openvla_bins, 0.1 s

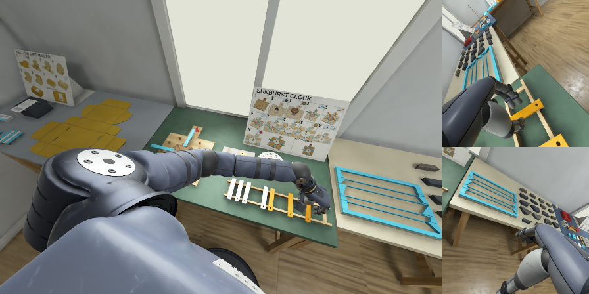R 563 401 272, 0 62 78, 63 -61 48, 96, tips 15 -12 123, 21 106 124, 4 106 125, -13 107 122, -28 104 102. L 356 243 652, 5 64 77, -94 -22 25, 24, tips 14 -27 125, 24 -66 126, 6 -66 126, -10 -40 66, -22 -39 60. Base. Head 39 52. Camera 704, 0 -62 -78

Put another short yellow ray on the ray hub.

128 128 128 128 128 128 255 128 128 128 128 128 128 128 128 128 128 128 128 128 128 128 128 131 132 128 128 128 64 128 128 128 128 128 128 128 128 128 128 128 128 128 128 128 128 128 128 128 128
